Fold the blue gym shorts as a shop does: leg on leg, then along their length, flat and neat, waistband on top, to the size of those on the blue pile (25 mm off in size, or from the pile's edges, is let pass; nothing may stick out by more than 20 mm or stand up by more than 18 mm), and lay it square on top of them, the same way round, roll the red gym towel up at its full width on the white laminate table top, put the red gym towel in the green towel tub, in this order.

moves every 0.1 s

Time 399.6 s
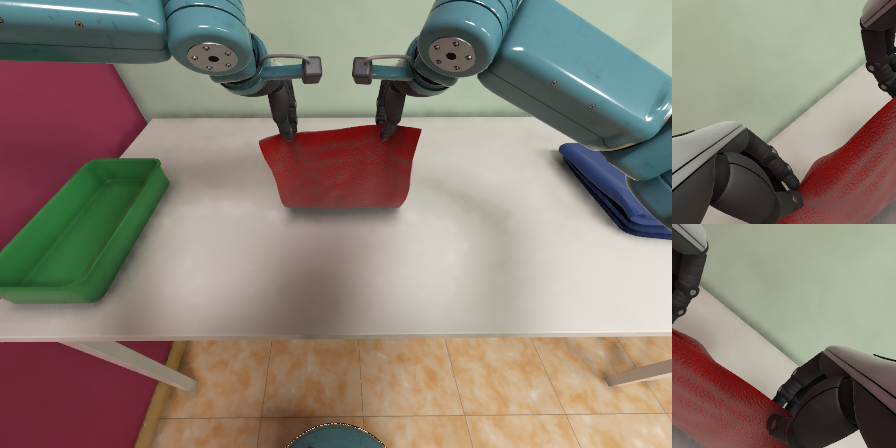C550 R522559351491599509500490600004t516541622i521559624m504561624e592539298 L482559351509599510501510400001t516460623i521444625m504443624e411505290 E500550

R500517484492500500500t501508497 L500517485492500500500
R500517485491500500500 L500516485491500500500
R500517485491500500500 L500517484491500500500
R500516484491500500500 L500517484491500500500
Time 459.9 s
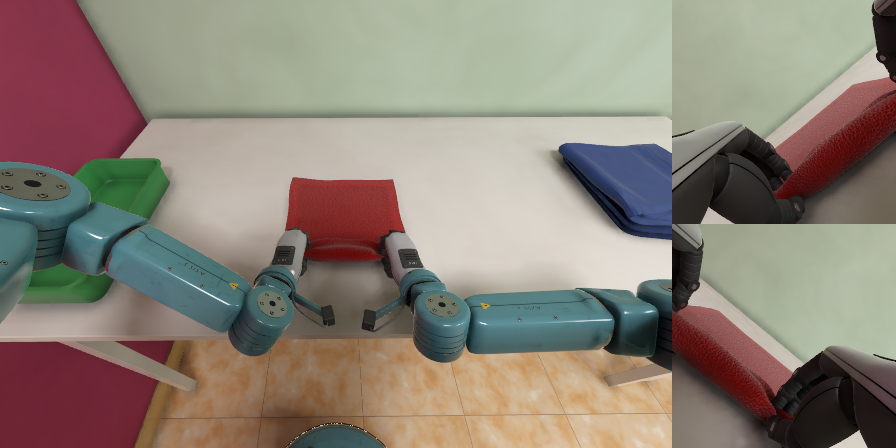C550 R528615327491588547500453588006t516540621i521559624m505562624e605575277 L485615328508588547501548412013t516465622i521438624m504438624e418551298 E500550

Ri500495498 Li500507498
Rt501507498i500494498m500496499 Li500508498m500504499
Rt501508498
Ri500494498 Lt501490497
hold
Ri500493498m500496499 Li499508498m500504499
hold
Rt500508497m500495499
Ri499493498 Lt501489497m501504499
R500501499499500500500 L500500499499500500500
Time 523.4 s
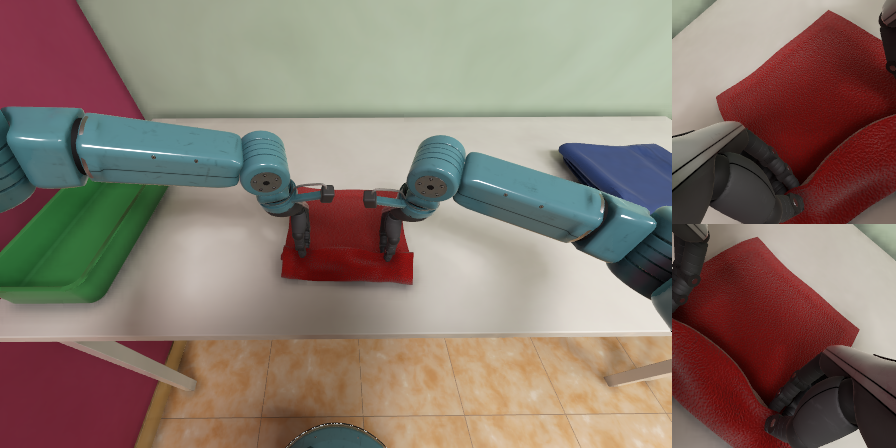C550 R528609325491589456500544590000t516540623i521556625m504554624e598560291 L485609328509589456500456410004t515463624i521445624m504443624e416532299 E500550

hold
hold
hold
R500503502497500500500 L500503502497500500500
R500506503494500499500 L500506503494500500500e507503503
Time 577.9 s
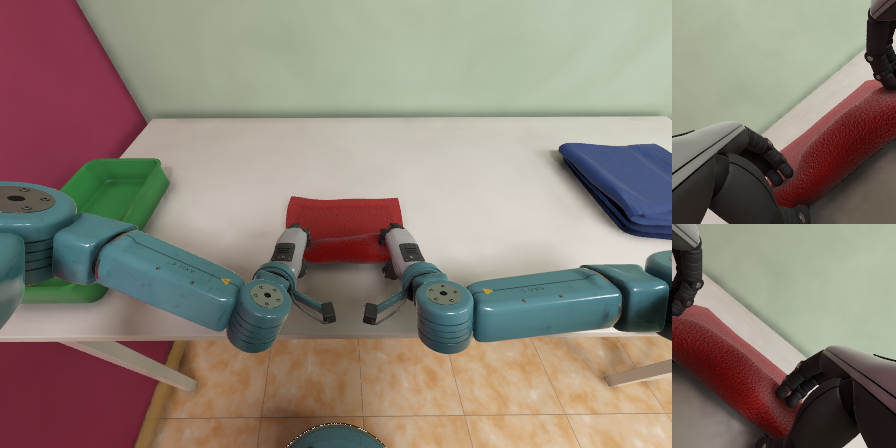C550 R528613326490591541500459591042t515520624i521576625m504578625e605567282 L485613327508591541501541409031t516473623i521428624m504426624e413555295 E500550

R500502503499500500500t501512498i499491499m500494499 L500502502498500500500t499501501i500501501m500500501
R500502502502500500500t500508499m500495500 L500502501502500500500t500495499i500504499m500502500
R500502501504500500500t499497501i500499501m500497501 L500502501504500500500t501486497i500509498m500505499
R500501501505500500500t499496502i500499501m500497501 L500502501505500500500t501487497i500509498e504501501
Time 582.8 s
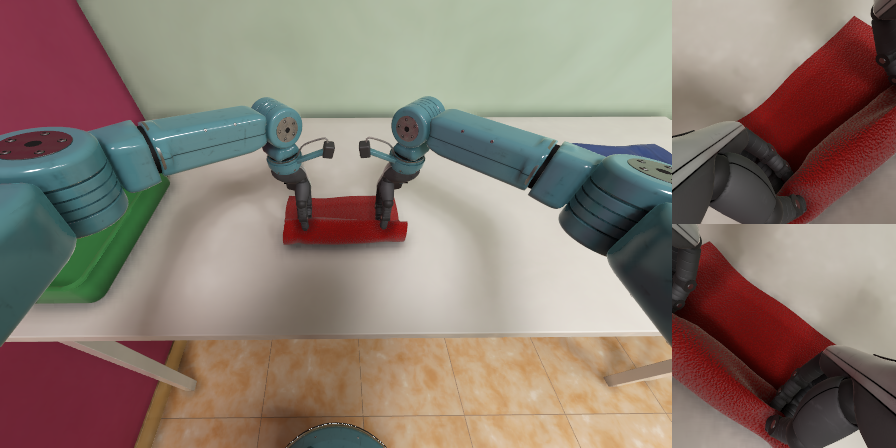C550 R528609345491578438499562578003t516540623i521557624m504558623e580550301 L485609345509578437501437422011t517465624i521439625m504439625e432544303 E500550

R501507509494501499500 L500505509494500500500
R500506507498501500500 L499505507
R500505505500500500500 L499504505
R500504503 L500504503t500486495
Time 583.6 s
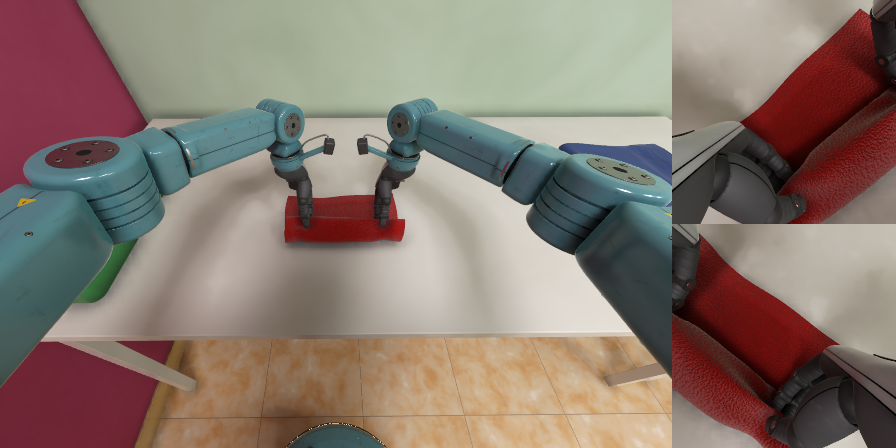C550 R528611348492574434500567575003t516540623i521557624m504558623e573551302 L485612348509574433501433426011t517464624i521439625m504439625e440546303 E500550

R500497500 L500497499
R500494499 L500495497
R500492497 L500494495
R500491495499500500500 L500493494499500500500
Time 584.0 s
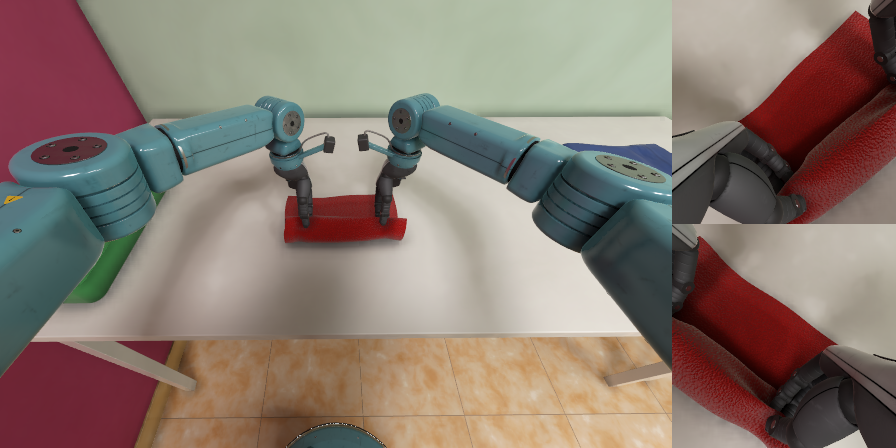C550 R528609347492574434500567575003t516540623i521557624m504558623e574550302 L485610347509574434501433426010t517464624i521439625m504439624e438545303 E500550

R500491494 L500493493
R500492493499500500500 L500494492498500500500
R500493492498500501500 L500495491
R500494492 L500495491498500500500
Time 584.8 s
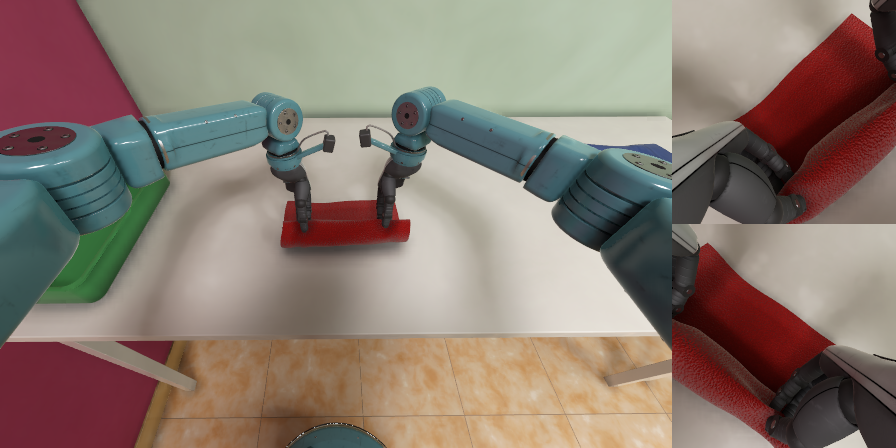C550 R528604342491572431500569572003t516540623i521557624m504558623e579549301 L485606341509572431501431428010t517464624i521439625m504440624e432542303 E500550

hold
hold
R500499499499500500500 L500499499499500500500
R500498497498500500500 L500498498498500500500
R500497496496499500500 L500496496496500500500
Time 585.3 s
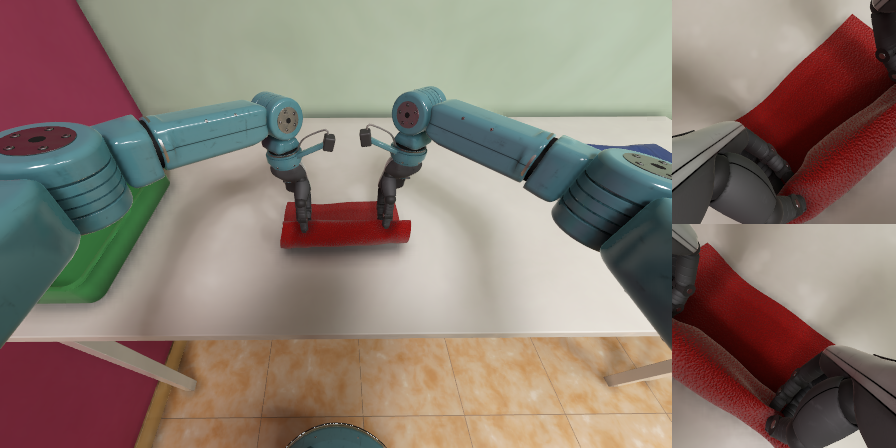C550 R528604341491570430500571571003t516540623i521557624m504558623e579549301 L485605340509570429501429430010t517464624i521439625m504440624e432542303 E500550

R500496495495499500500 L500494495495500500500
R499495494494500500500 L500494494495500499500
R499494493494500500500 L500494493494500499500
R500494492494500500500 L500494493493500500500
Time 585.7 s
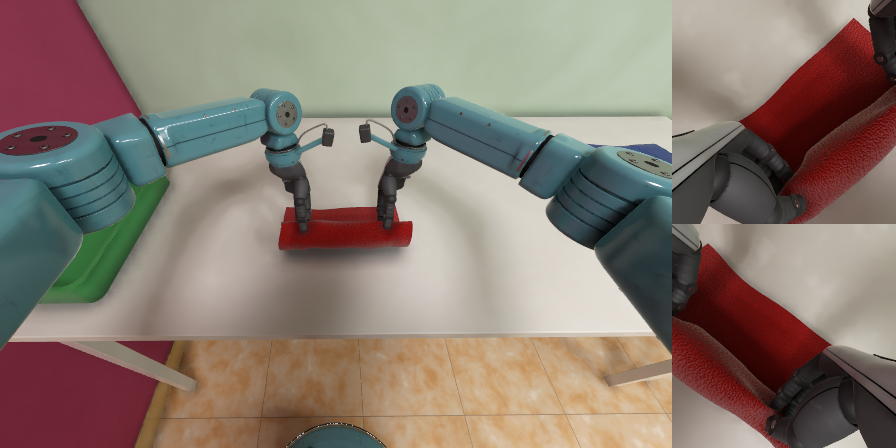C550 R528601338492564424499576565003t516540623i521557624m504558623e577548302 L485603337510564424500423436010t517464624i521439625m504440624e433542303 E500550

R501495492493500500500 L500494493493500500500
R501495492492500500500 L500495492492500500500
R499495492492500500500 L500496492492500500500
R499496493492499500500 L500496493492501500500
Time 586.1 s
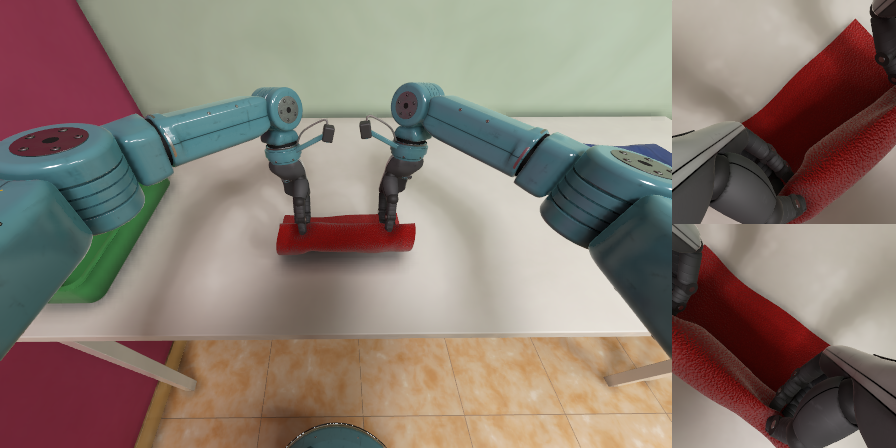C550 R528599334492555417499583556003t516540623i521557624m504558623e576548302 L485600333510555417500417444010t517464624i521439625m504440624e435543303 E500550

R500497493493499499500 L500497494493500500500
R501498494495500499500 L500498496495500500500
R500499496497500500500 L500499497497500500500
R500499498498500500500 L500500498498500500500
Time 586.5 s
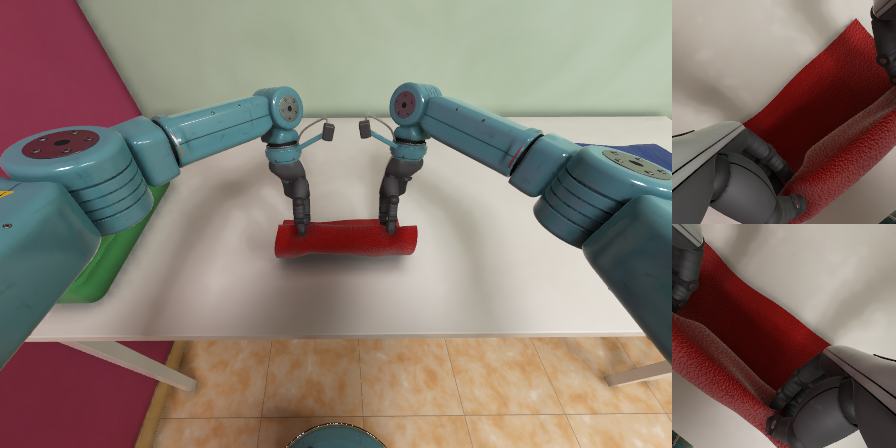C550 R528598332492550414499587550003t515540623i521557624m504558623e574548302 L485599332510550414500413450010t517464624i521439625m504440624e437543303 E500550

hold
R500500500
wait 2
R500501500
R500503499 L500502499
R500504498 L500503497
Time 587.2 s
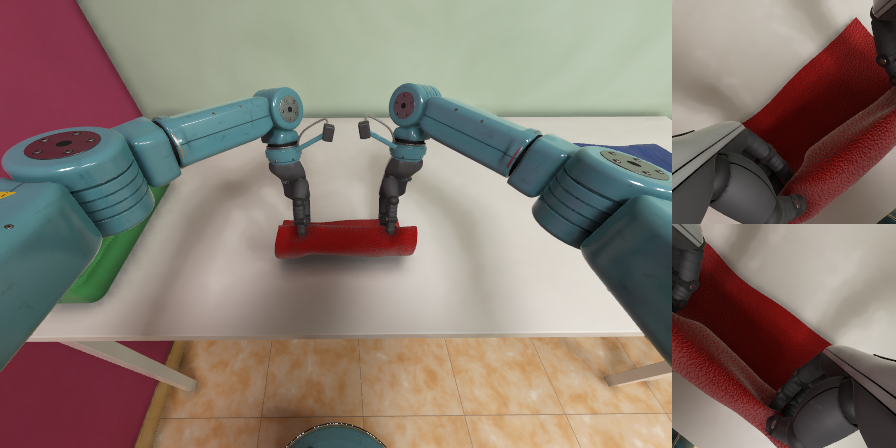C550 R528598332493549413500587550003t515540623i521557624m504558623e574549302 L485600331510549414500413450010t517464624i521439625m504440624e437544303 E500550

R500505497 L500505496
R500506496 L500506496
R500507495499501500500e505501499 L500506496499500501500
R501507495 L499506496
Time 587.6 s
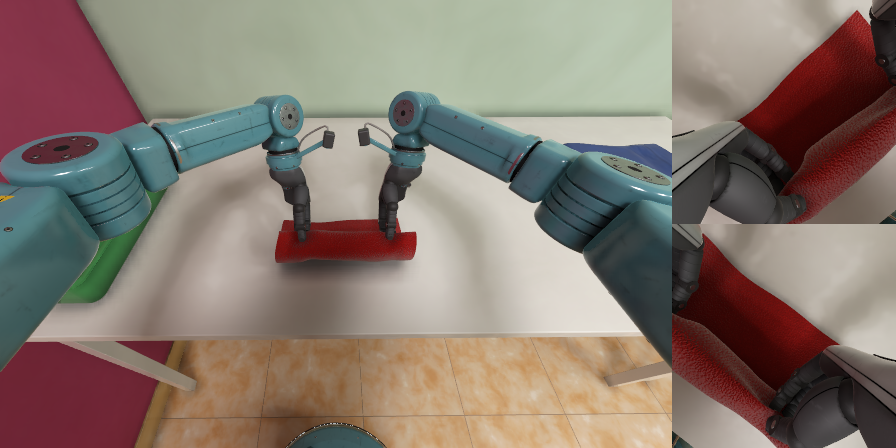C550 R528601330492549413500587549003t515540623i521557624m504558623e575550302 L485602330509549413500413451010t517464624i521439625m504440624e436545303 E500550

R501507496 L500507496
R500508496499500501500 L500507496499500500500
R500508495 L500507495
R500507495499500500500 L500508495499500500500
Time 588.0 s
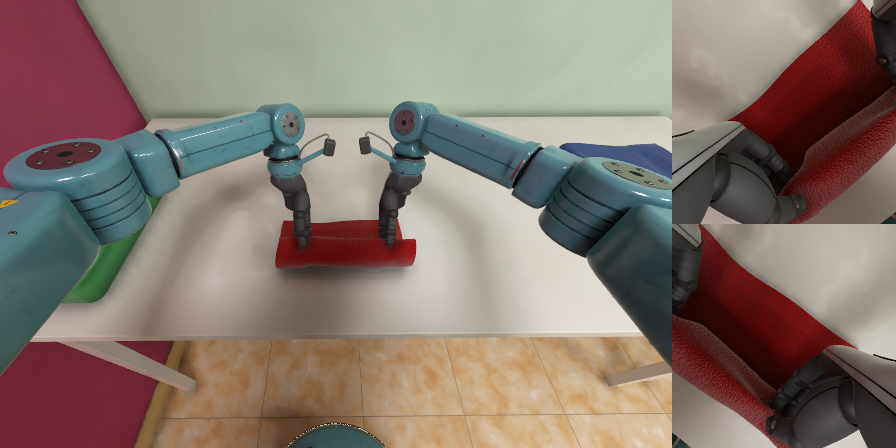C550 R528604328491548413499588548003t515540623i521557624m504558623e577551301 L485605328509548413501412452010t517464624i521439625m504440624e435547302 E500550

R500507496 L499508496
R500507498 L499506498
R500507500 L500505500
R500506504 L500504503
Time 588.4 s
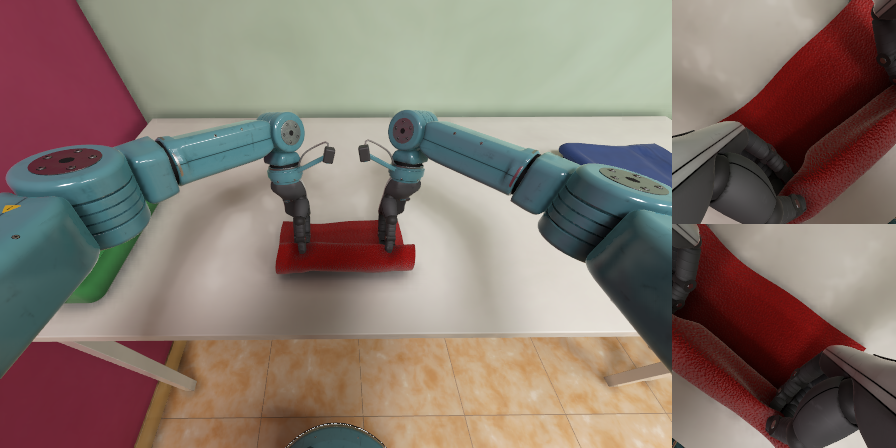C550 R528607327492548412500588548003t515540623i521557624m504558623e577553301 L485607327509548413501412452010t517464624i521439625m504440624e435548302 E500550

R500505507501500500500 L500503506501500500500
R500503508502500500500 L500502508502500500500
R500502507503500500500 L500501508503500500500
R500502507503500500500 L500501507503500500500
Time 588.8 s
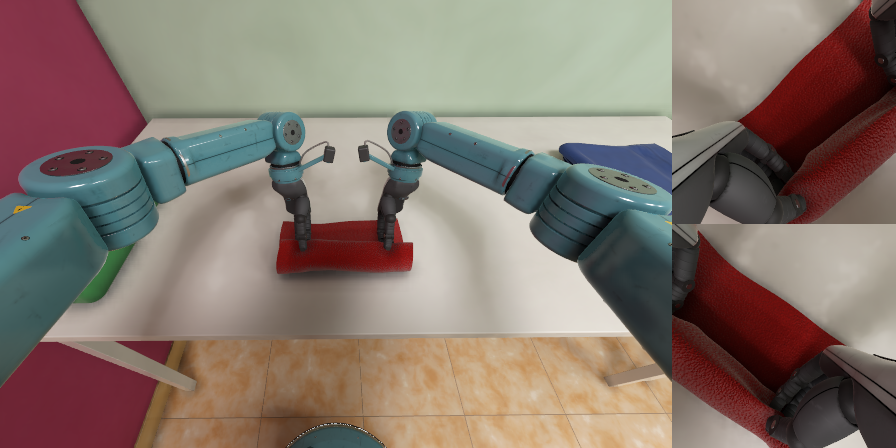C550 R528608330491550414500587550003t515540623i521557624m504558623e574553301 L485608330509550414501413450010t517464624i521439625m504440624e437549302 E500550

R500501506503500500500 L500501506503500500500
R500501505 L500501505
R500500503502500500500 L500500504502500500500
R500500502
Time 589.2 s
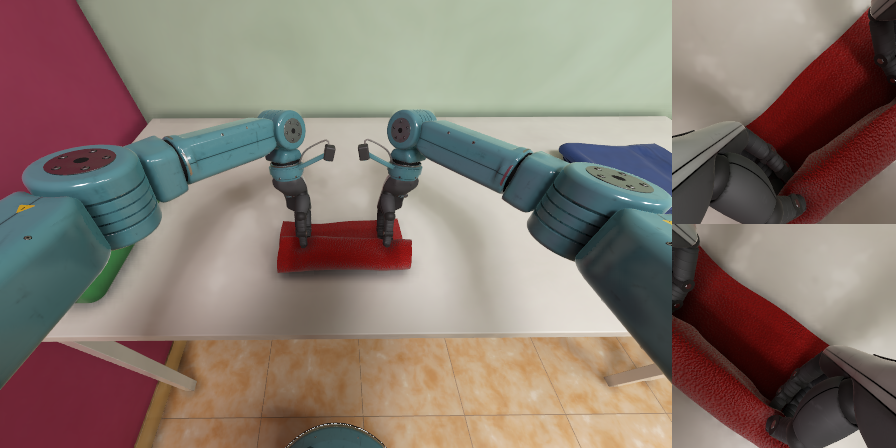C550 R528609332491553415500585553002t515540622i521557624m504558623e574553301 L485609332509553416501415447010t517464624i521439625m504440624e438548302 E500550

hold
L500500500
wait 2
R500500501 L500500501
R500500503501500500500 L500500502
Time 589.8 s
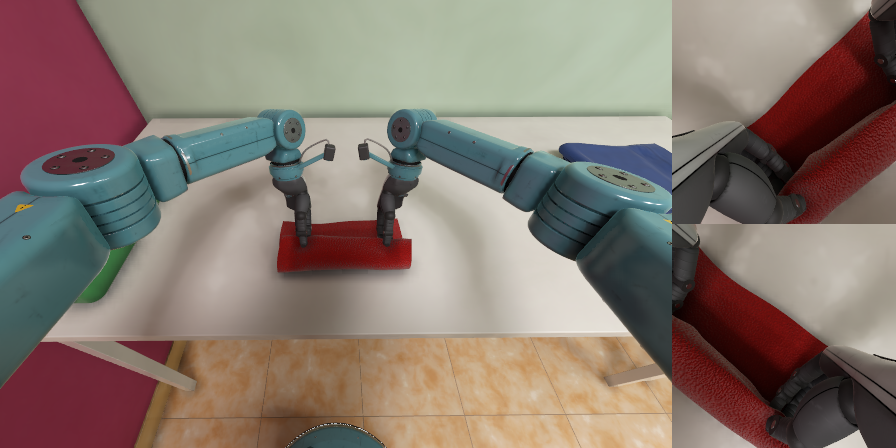C550 R528609333491553416500585553002t515540622i521557624m504558623e574553301 L485609332509553416501415447010t517464624i521439625m504440624e438548302 E500550

R500500505 L500500504501500500500
R500500506502500500500 L500500506502500499500
R500501507503500500500 L500500507503500499500
R500501509504500500500 L500501508504500500500
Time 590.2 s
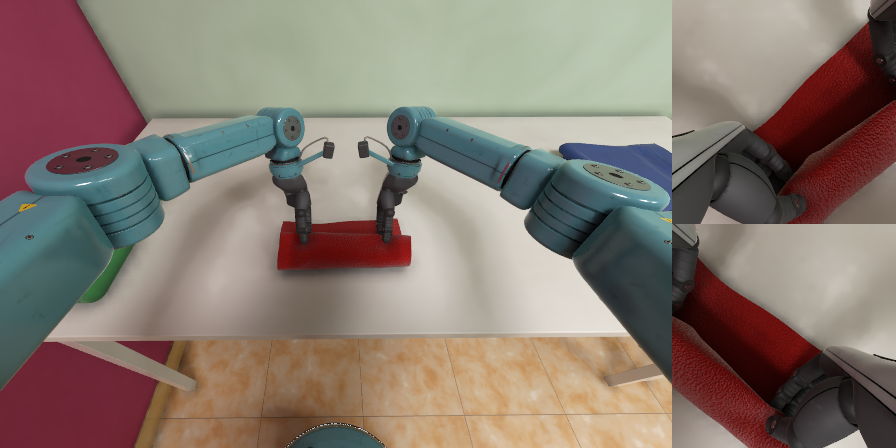C550 R528609335491556417500583556002t515540622i521557624m504558623e572552302 L485609335510555417500417445010t517464624i521439625m504440624e439548302 E500550

R500501509505499500500 L501501508505500500500
R500501508505499500500 L501501508506500500500e497494501
R500502507506500500500 L500501507506500500500
R500502506506500500500t501510497 L500501506505500500500
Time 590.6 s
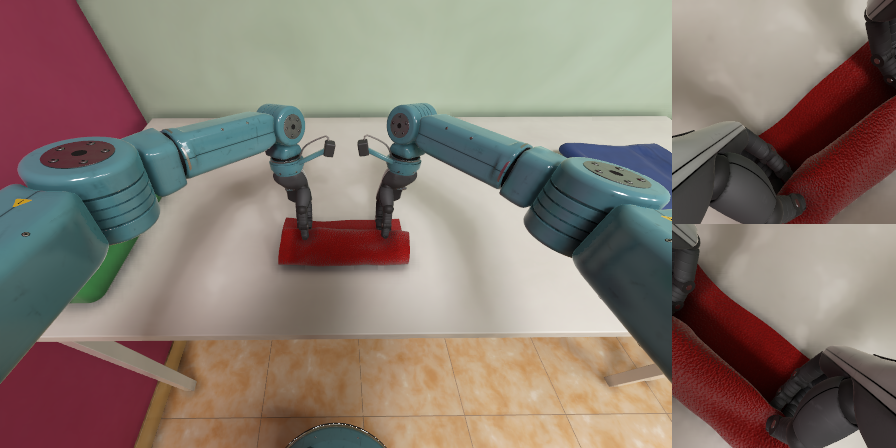C550 R528610339492562422499579562002t516540622i521557624m504558623e573552302 L485610338509562422500421438010t517464623i521439625m504439624e438546303 E500550

R500502505504500500500 L500502504504500500500
R500501503503500500500 L499501503503500500500
R500501501i499492498m500498500
hold
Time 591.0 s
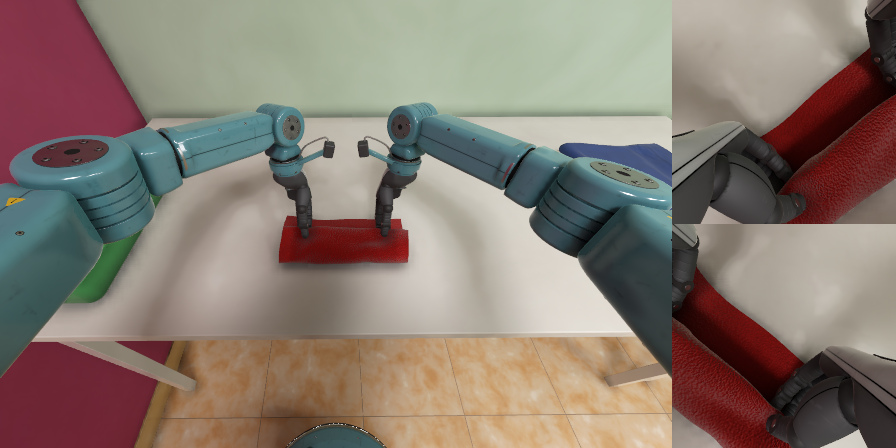C550 R528610340492565425499575566002t515541623i521558625m504558624e574552302 L485610339509565424500424435009t518463623i521439625m504439624e437546303 E500550

Rt501510496i499491497
Rt501511496i500491497m500497499
L500500500501500500500t499487496
R500500502504500500500t501507498i500494498m500499500 L500500502503500500500t499492498i500507498m500502500
R499499503508500500500t500498500i500500499m500502501 L500500503505500500500t498500500i500502499m500499500
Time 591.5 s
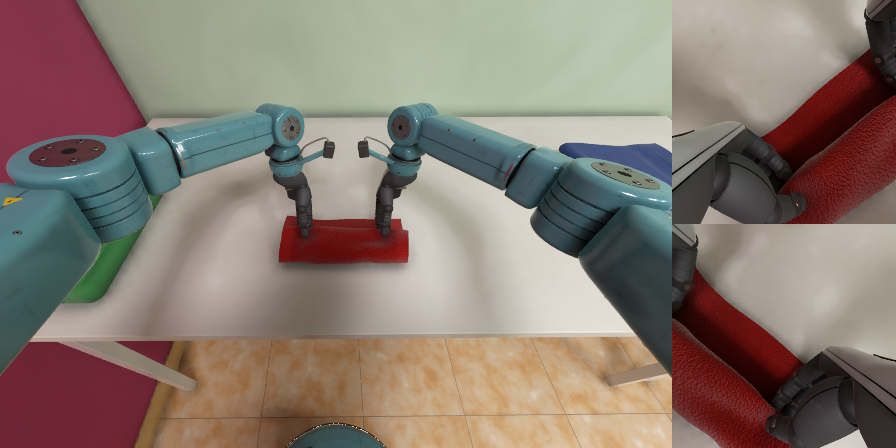C550 R528610341492567426499574567002t515540623i521558625m504557624e575552301 L485610340509566426500425434010t517464624i521439625m504439625e436546303 E500550

R500499503509501500500t500492501i500504500m500504501 L500500503506500500500t498505501i500498500m500498501
R500499503510501500500t500491502m500504501 L500499503507499500500t498505500m500498500
R500500503510500500500t500492501i500504501e514496497 L500499504507499500500t498504500
R500499502510500500500t500496500m500502500 L500499503507500500500t498503500i501500500
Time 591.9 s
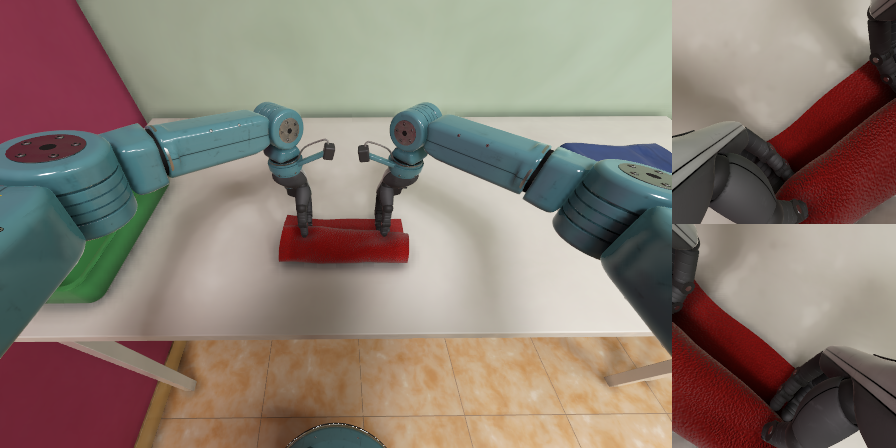C550 R528611342492577437500564577014t515532625i521561625m504562625e581551300 L485610341510573432501432427019t515470624i521436626m504437625e432544302 E500550

R500498503509500500500t500499500 L500499503508500500500
R500499503509500500500t500499500i500502500m500502500 L500499503509500500500t499502500i501498500m500499500
R500499503510500500500 L500499503510500500500i500498500
R500499503510500500500t500498500i500502500m500502500 L500499503510500500500t500501500i499498500m500497500
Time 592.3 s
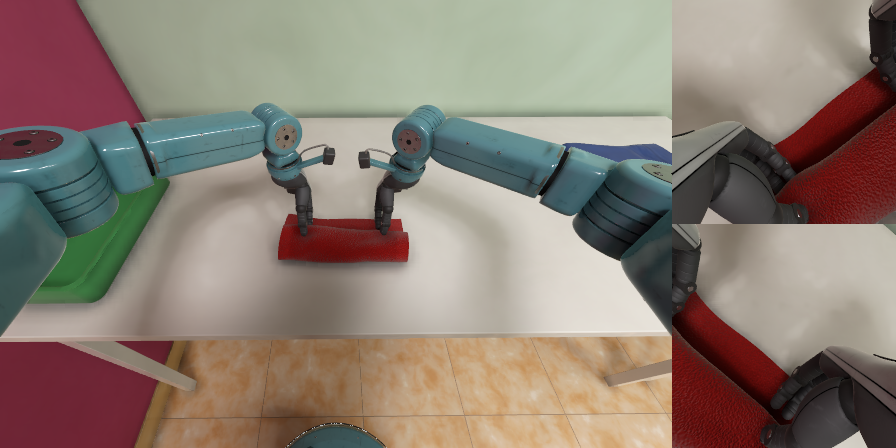C550 R528611344492585448500552585018t515530624i521564625m504564625e586550299 L485610343509581442501442418023t514473625i522435626m504436625e428543302 E500550

R500498502509500500500t500498500i500502500m500502500 L500498503510500500500t501500500
R500498502509500500500t500497500i500502500m500502500 L500498502510500500500t501501500i500498500m500497500
R500498501510500500500i500502500m500502500 L500498501510500500500
R500498500510500500500t500498500 L500498500510500500500
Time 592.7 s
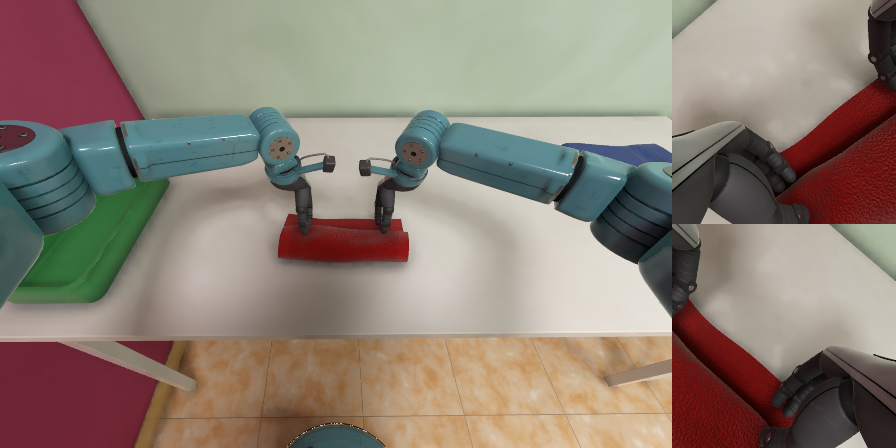C550 R528610346492592461500539592024t515527624i521566625m504566625e590550297 L485610345509589455501455411026t515474625i521433626m504433625e423541301 E500550

R500496499510500500500 L500495500511500500500e490491498
R500493499510500500500i500501500m500501500 L500493498513500500500
R500489499511500500500 L500490497514500500500
R500487498511500500500 L499488497514500500500
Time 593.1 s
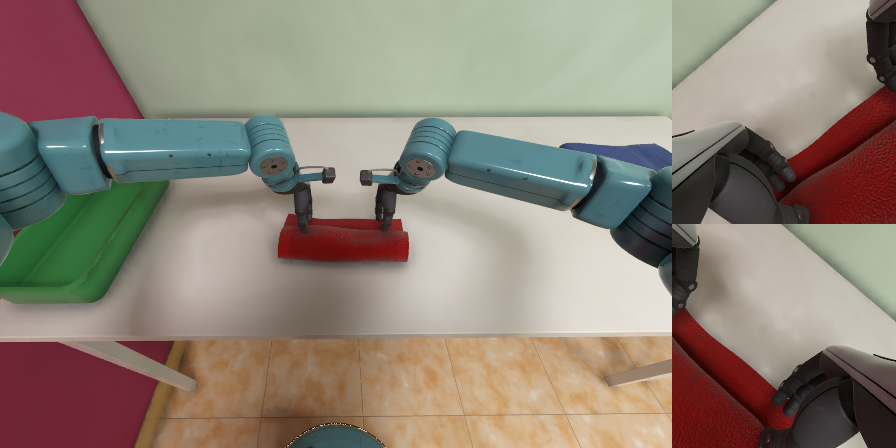C550 R528607346492597475500525597026t515527624i521567625m504567625e595549296 L485607345509596472501472404027t515474625i521432626m504432625e418537300 E500550

R500487498510500500500 L500487498513500500500
R500488498510500500500t500498500i500502500m500502500e509494496 L500488497513500500500t500502500i500498500m500499500
R500489496511500500500e509495496 L500490495513500500500
R500491494512500500500t500498500i500502500m500502500e510498495 L500491494512500500500m500498500
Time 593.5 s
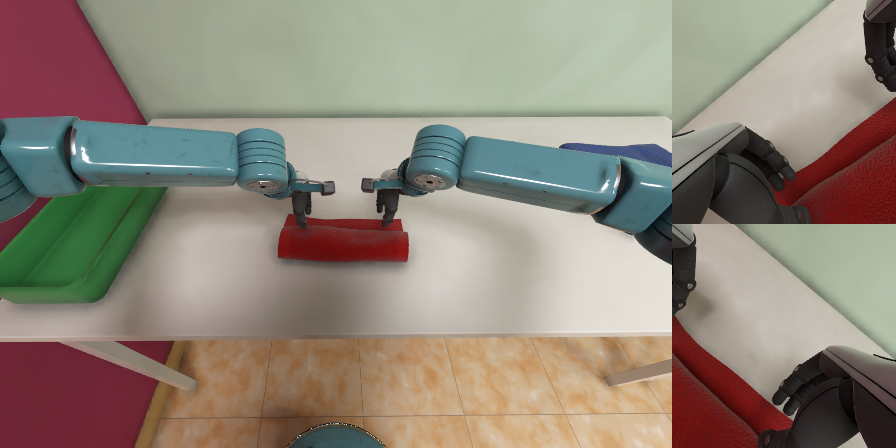C550 R528602345492599491500509600028t515525624i521569625m504569625e599548294 L485602344509599492501492400029t515475625i521431626m504431625e413535298 E500550

R500493491511500500500t500498500i500502500m501502500 L500493492511500501500t500502500i500498500m500498500
R500493490511500500500t500497500m501502500 L500493490511500501500t500502500m500498500
R500494487511500500500i500502500m500502500 L500494487511500500500t500503500i500498500m500497500
R500495486511500500500m500502500 L500495486511500500500e497500499
